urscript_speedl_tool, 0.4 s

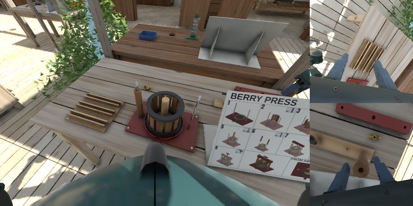R 577 374 393, -4 98 21, 98 0 19, 52. L -460 239 228, 0 94 34, 3 -34 94, 56. Base. Head 0 49. Camera 541, 0 75 66, 100 0 0

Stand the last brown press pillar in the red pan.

speedl(in_tool([0.000, 0.000, 0.000, 0.00, 0.00, 0.00]), a=5) # right
rq_move(251) # right
speedl(in_tool([0.000, 0.000, 0.000, 0.00, 0.00, 0.00]), a=5) # left
rq_move(125) # left
set_base([0.000, 0.000, 0.000])
set_head([0.00, 0.00])
